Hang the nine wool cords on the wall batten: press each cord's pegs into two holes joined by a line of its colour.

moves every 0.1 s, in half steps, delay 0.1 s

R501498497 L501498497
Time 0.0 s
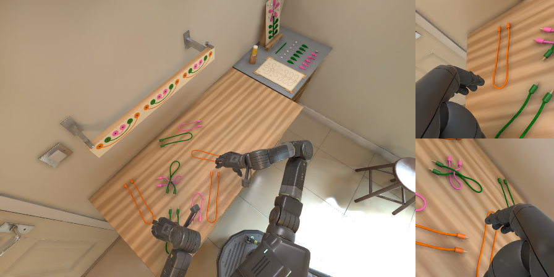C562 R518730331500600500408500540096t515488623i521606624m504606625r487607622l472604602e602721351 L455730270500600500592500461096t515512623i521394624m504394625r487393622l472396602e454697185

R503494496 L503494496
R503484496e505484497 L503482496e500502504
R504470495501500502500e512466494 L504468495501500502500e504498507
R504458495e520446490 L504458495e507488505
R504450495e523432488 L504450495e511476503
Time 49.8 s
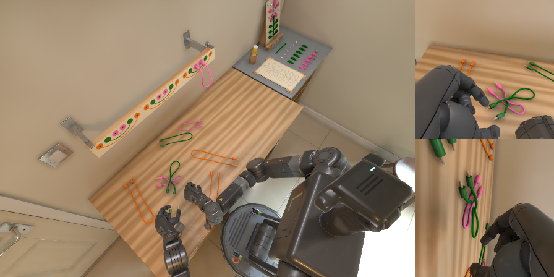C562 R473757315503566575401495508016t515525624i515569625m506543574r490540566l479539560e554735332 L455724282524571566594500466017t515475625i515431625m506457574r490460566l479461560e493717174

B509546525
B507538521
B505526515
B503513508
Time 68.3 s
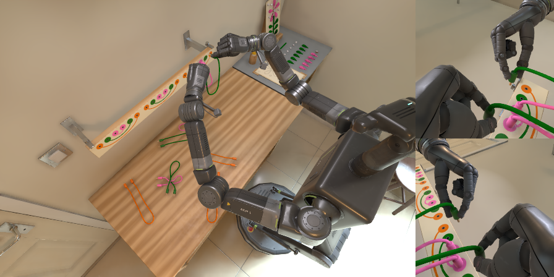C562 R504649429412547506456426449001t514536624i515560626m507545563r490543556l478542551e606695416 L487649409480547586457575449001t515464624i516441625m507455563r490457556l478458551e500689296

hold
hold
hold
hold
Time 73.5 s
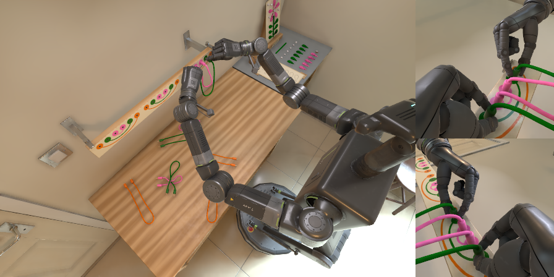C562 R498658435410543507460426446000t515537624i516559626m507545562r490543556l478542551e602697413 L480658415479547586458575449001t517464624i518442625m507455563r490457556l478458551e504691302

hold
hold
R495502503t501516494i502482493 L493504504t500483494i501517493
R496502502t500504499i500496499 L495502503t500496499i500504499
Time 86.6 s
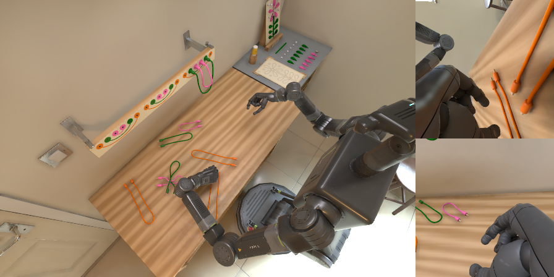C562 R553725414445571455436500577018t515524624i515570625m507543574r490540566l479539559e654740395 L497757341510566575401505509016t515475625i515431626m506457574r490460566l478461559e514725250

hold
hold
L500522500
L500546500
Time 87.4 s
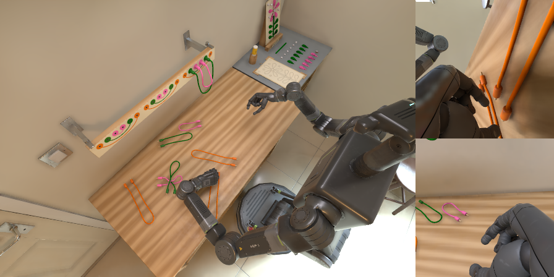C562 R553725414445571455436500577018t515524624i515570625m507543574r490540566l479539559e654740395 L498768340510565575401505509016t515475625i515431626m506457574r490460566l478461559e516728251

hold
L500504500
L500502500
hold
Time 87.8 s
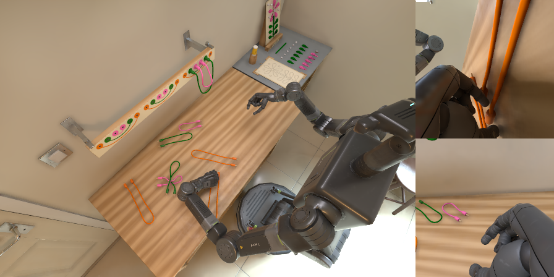C562 R553725414445571455436500577018t515524624i515570625m507543574r490540566l479539559e654740395 L498773340510565575401505509016t514475624i515431626m506457574r490460566l478461559e517729252

hold
Lt503501500
Lt503498500i500503499
Lt502495500i500506499
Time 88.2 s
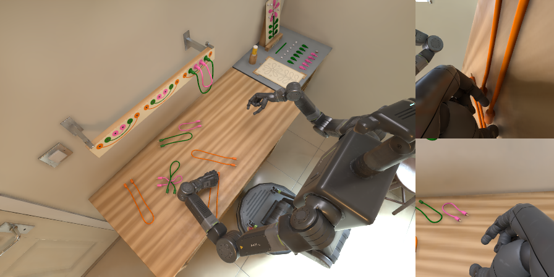C562 R553725414445571455436500577018t515524624i515570625m507543574r490540566l479539559e654740395 L498773340510565575401505509016t513474624i515431626m506457574r490460566l478461559e517729252

L501504502i500506500
Lt502495500
Lt502495500i500504500
Li501506500
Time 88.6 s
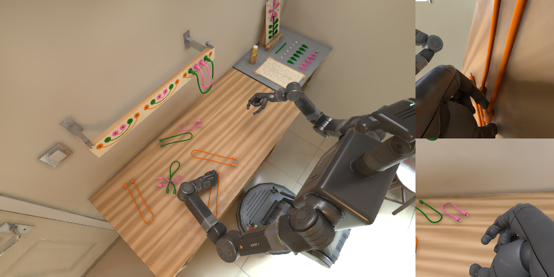C562 R553725414445571455436500577018t515524624i515570625m507543574r490540566l479539559e654740395 L498773340510565575401504509010t513472624i515436626m506457574r490460566l478461559e517729252

Lt503495500i501506500
Lt502495500i501507500
Lt502495500i501508499
L500504500t502495500i502509499
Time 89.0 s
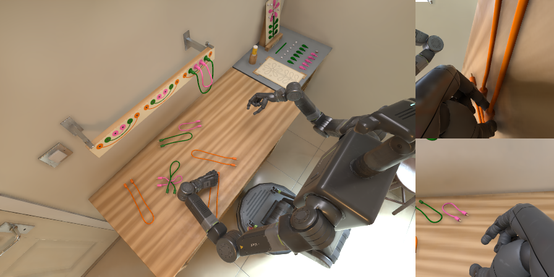C562 R554725414445571455436500577018t515524624i515570625m507543574r490540566l479539559e654740395 L498773340510565575401505509004t513467624i515439627m506457574r490460566l478461559e517729252

L500502500t502497499i501508498
L501482502t502491497i502514495m500500498r500500499l501500499e492490493
L502454504t503484494i503519492m500500497r500500497l501500497
L504418516501496497500t502482494m500500497
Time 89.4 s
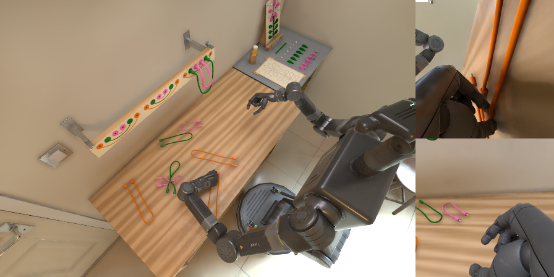C562 R553725414445571455436500577018t515524624i515570625m507543574r490540566l479539559e654740395 L498772340510566575401505509002t514467625i516443626m506457574r490460565l479461559e517729252

L511398530502492495500t502487496i502510497m500500497r500500497
L515390542502488490500t501490497i501508498m500500497r500500497l501500498
L518392547503484489500m500500497l501499498
L519394553505484488500m500500497r500500497l500499498
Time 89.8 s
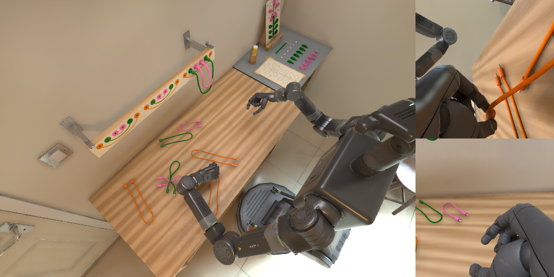C562 R553725414445571455436500577018t515524624i515570625m507543574r490540566l479539559e654740395 L500754346509565576400508504002t514466624i516442626m506456570r490460562l479461556e514726251

L520394555504484487500t501491498i502510497m500500497r500500497l500500498
R498504496 L520394555504484487500e483484527
R495510494 L521396554505482488500m500500497r500499498l500499498
R491516491 L520396552505482488500t501490497i501510496
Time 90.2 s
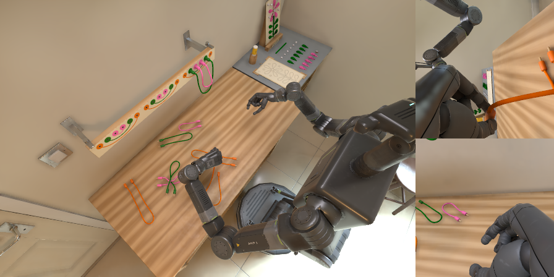C562 R553725414445571455436500577018t515524624i515570625m507543574r490540566l479539559e654740395 L503733357505562578402517493002t514466625i516442627m506456567r491460559l479460553e511723256

R488518490 L520394551504484487500t501491497m500499498
R487522489 L518392552504484487500i501509497m500499498r499499499l500499499
R486524487 L519392549503484489500m500499499
R485524488 L518392547503484489500r499498499
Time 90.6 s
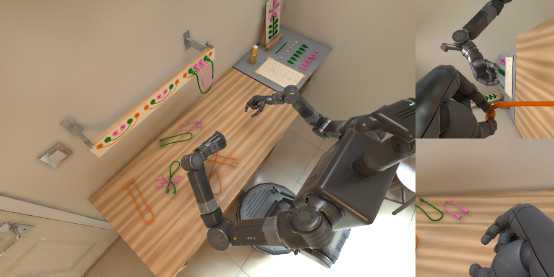C562 R551729412446571455436500577018t515524624i515570625m507543574r490540566l479539559e653741393 L506712368501560580405526482003t514467624i516443626m506455564r490459557l479459552e507719264

R485522488 L519390544505484488500
R487522489 L518390543505482488500e480456544
R487522489 L516390539505482488500
R486524487 L515386537505484488500
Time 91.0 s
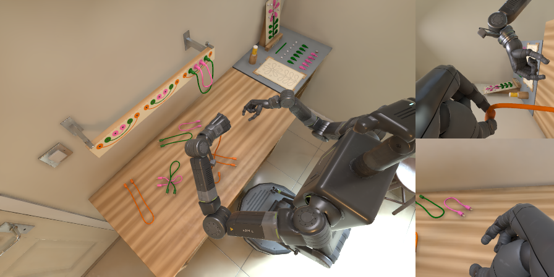C562 R548734409446571455436500577018t515524624i515570625m507543574r490540566l479539559e652743390 L509690377496558581410533472003t514466624i516442626m506455564r490458556l478458551e503712274

R486524487 L514386536504484487500
R486522487 L513386534503484489500
R486522487 L512386532503482489500
R486522487 L514398527503482489500
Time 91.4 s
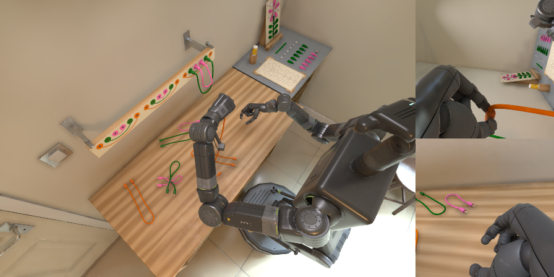C562 R545739407446571455436500577018t515524624i515570625m507543574r490540566l479539559e651745387 L511667385492557582417541463003t514466624i516442626m506455564r490457556l478458551e500700284

R487522489 L512410523505482488500
R486522487 L507428514505484488500
R486522487 L505446504505484488500
R486524487 L504462498505484488500
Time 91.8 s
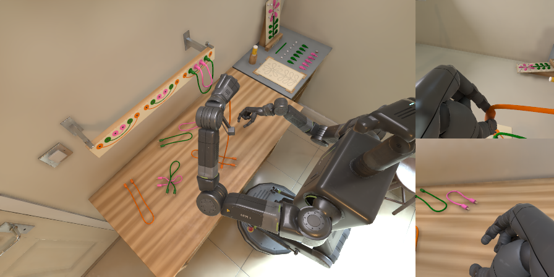C562 R542744405445571455436500577018t515524624i515570625m507543574r490540566l479539559e650746384 L513649390487556582425549455003t514466624i516442626m506455564r490457556l478458551e499689291

R485524488 L503470496505482488500
R486522487 L503478496505482488500
R486522487 L504482498503484489500
R486522487 L504484498502484487500
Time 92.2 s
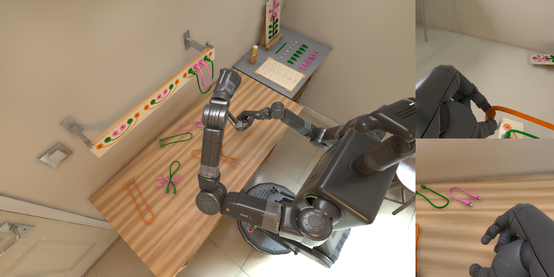C562 R539749403445571455436500577018t515524624i515570625m507543574r490540566l479539559e649748381 L513643390482555582436556448003t514466624i516442626m506455564r490457556l478458551e498687290

R486522487 L504484498502484487500e496494493
R486522487 L504484498503484489500
R486522487 L504484498503488494500
R487520489 L504478498503492496500
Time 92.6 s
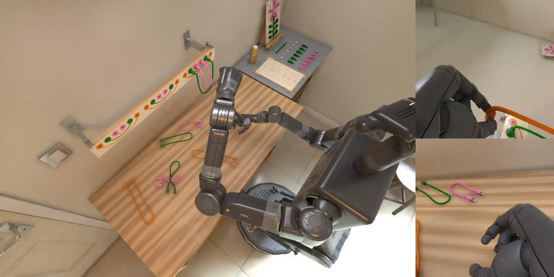C562 R536754400446571455436500577018t515524624i515570625m507543574r490540566l479539559e647749378 L513640391477555581447562443003t514466624i516442626m506455564r490457556l478458551e498686290

R488518490 L502472499
R492512493 L502464499
R495508494 L504458498
R500504496 L503468496
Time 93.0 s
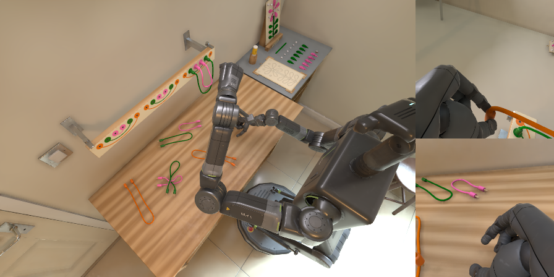C562 R533758398445571455436500577018t515524624i515570625m507543574r490540566l479539559e646750376 L513636391475554580450564441003t514466624i516442626m506455564r490457556l478458551e498683291

hold
R502498499
hold
hold
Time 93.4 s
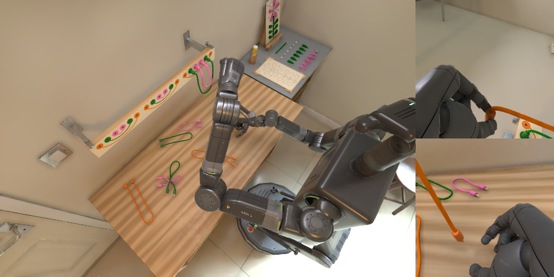C562 R533759398445571455436500577018t515524624i515570625m507543574r490540566l479539559e646750376 L513631390475554580450563441003t514466624i516442626m506455564r490457556l478458551e498680292

hold
hold
hold
L503498496
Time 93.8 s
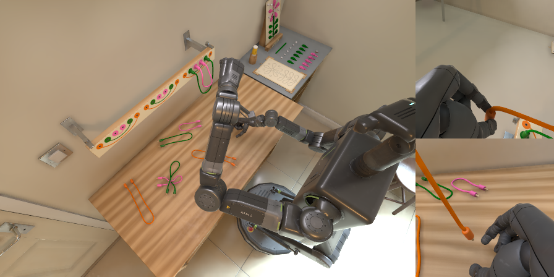C562 R533759398445571455436500577018t515524624i515570625m507543574r490540566l479539559e646750376 L513631390475554580450564442003t514466624i516442626m506455564r490457556l478458551e498680292

hold
hold
hold
hold
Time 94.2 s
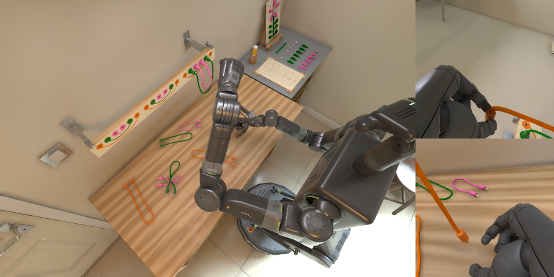C562 R533759398445571455436500577018t515524624i515570625m507543574r490540566l479539559e646750376 L513631390475554580450564442003t514466624i516442626m506455564r490457556l478458551e498680292

hold
hold
hold
hold
